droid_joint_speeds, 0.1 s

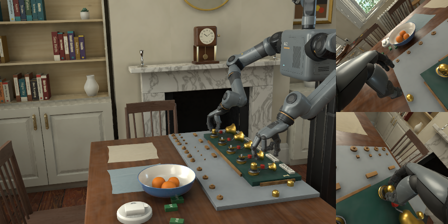R joints 50 49 -93 108 29 -92 144, 482 -182 86, 0 0 -100, 53 -85 0, 21, tips 17 28 123, 25 65 125, 6 65 125, -14 43 56. L joints 13 103 -60 110 23 -12 79, 474 476 182, 0 0 -100, -100 -3 0, 63, tips 17 -7 124, 27 -86 125, 6 -87 125, -13 -40 67. Torso joints 763. Base. Camera 1010 1602 654, -14 -96 -24, -99 15 -3

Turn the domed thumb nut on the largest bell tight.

[0.13, 0.55, -0.48, 0.36, -0.92, 1.06, -1.09, 0.76, -0.005, -0.026, 0.003, 0.001, 0.024, 0.004, 0.000, 0.024, 0.006, 0.000, 0.000, 0.000, 0.00, 0.00, 0.00, 0.00, 0.00, 0.00, 0.00, 0.34, 0.000, 0.000, 0.000, 0.000, 0.000, 0.000, 0.000, 0.000, 0.000, 0.000, 0.000, 0.000, -0.001, 0.000, 0.000, 0.00]
